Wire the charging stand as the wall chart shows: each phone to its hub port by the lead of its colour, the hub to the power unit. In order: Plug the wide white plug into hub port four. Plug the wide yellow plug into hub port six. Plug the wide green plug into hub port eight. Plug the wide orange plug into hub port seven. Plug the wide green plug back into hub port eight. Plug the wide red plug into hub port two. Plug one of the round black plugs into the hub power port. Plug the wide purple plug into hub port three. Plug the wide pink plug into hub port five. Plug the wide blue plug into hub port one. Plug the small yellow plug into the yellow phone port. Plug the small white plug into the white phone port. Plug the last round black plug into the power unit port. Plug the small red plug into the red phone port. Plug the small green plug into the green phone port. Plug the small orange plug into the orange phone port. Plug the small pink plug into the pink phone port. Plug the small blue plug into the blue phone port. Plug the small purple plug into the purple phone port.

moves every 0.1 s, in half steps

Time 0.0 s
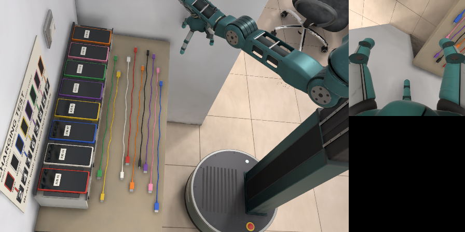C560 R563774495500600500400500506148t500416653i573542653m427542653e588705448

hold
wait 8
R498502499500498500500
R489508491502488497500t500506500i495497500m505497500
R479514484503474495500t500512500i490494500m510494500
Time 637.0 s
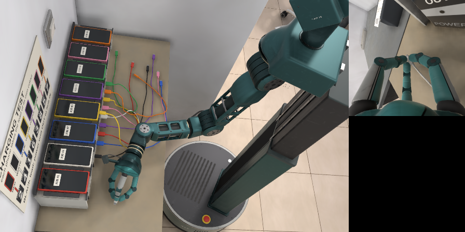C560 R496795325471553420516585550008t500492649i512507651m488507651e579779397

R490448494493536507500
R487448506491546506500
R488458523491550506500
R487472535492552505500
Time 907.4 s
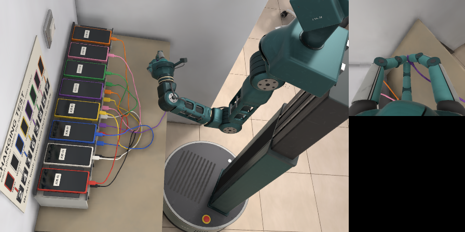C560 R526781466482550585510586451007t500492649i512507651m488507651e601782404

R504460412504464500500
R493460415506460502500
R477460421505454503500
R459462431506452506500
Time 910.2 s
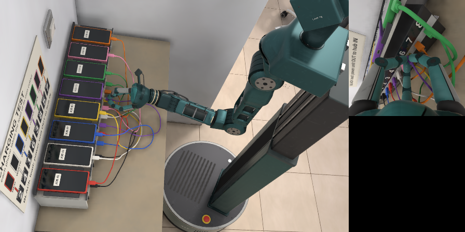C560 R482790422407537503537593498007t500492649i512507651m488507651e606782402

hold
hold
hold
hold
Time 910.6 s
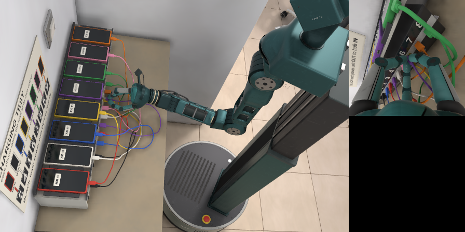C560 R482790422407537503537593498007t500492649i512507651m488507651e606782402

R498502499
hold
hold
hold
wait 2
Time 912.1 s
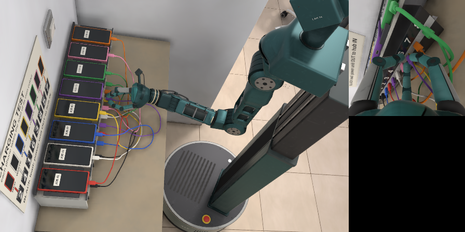C560 R482791423407537503537593498015t500485652i513508653m486508653e606782402

R500504500
hold
R498502499i500500499
hold
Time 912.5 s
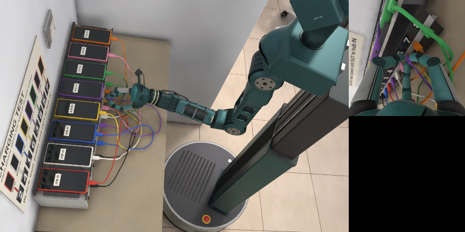C560 R482791423407537503537593498015t500485652i514508652m486508652e606782402

R500502500
hold
hold
hold
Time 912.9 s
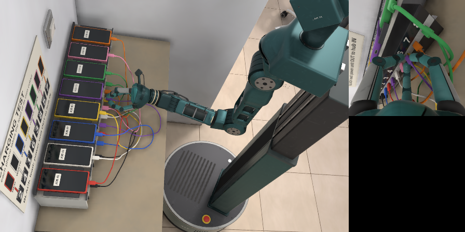C560 R482791423407537503537593498015t500485652i514508652m486508652e606782402

R500502500t500502500i501501500m499500500
R500504500t500502499i498499499m502499499
R502502501t500505498i494496497m507496497
Rt500509496i488493494m512493494
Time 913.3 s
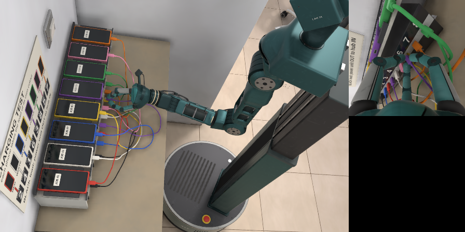C560 R483792423407537503537593498011t500488651i513507651m487507652e606782402

Rt500510495i486492492m514492492
R502498501m514492492
R503496499i486492492
R503494499t500501500
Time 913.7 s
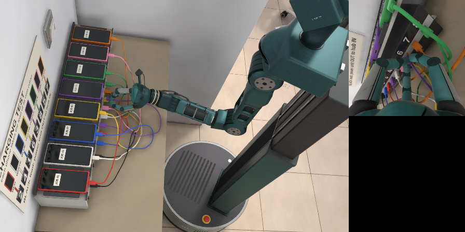C560 R483791423407537503537593498004t500497647i512507651m488507651e606782402

R506490499m514492492
R507484500
R513482501
R516484501m514492492
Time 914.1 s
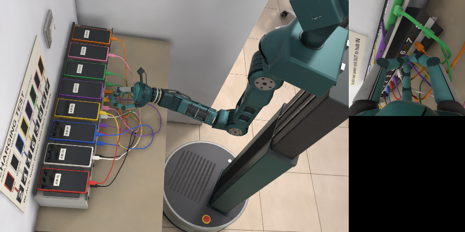C560 R485788423407537503537593498004t500497647i512507651m488507651e608782402

R510490499
hold
hold
hold
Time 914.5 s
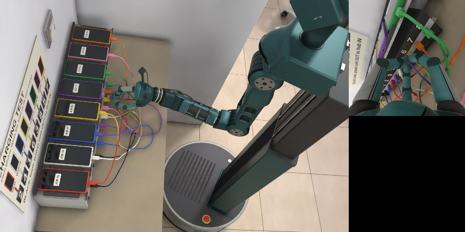C560 R486787423407537503537593498004t500497647i512507651m488507651e609782401

R504488498499500497500
R507476493497500493500
R505470492495500492500
R504470493495500492500
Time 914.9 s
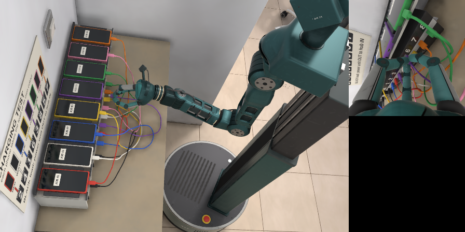C560 R487783421409541502541591497004t500497647i512507651m488507651e610782401

R502470494497500493500
R497470493496500495500
R493470493494500494500
R492472495495500492500
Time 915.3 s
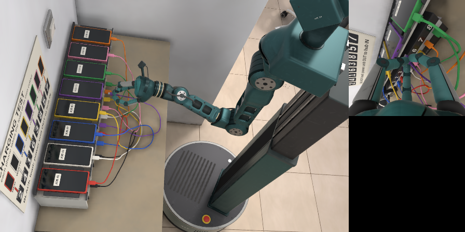C560 R486776420411545501545589494004t500497647i512507651m488507651e608782402

R491476496497500493500
R494484498498500496500
R498492499
hold
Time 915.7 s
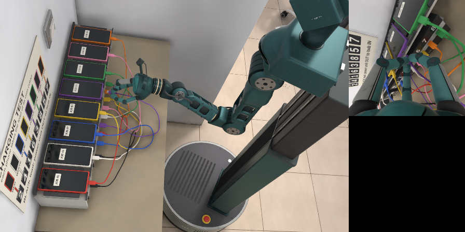C560 R485773419412547501547588493004t500497647i512507651m488507651e605782403

R500500500
hold
hold
R492500497499502497500
R485498497499502494500
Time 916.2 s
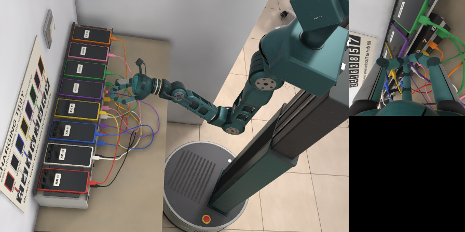C560 R484773419412548501548587492004t500497647i512507651m488507651e604782403

R485498497498502496500
R488500500
R493500500
R494500501
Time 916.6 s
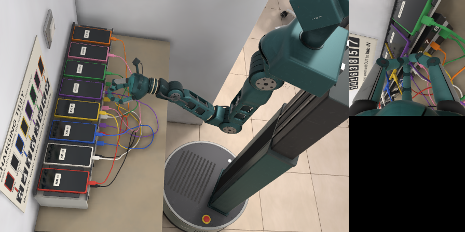C560 R482773419413549501549587491004t500497647i512507651m488507651e602782404

hold
R497500501
R496498500
hold
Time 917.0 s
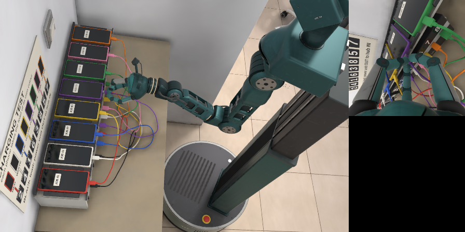C560 R481773419413549501549587491004t500497647i512507651m488507651e601782404

R497500501
R497500501
R497500501
R496500500
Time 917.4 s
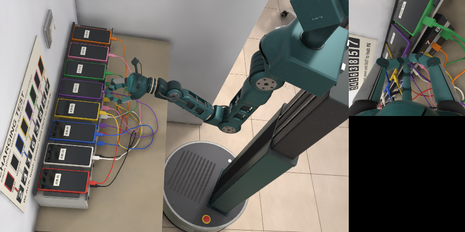C560 R481773419413549501549587491004t500497647i512507651m488507651e600782404

hold
hold
hold
R500502500
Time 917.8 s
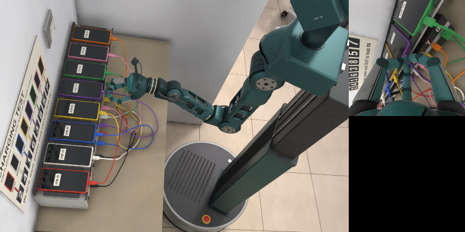C560 R481773419413549501549587491004t500497647i512507651m488507651e600782404

hold
R502502501
hold
hold
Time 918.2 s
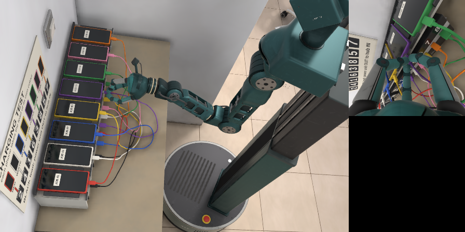C560 R481773419413549501549587491004t500497647i512507651m488507651e601782404

hold
R497500501
hold
R497500501
hold
R496500500
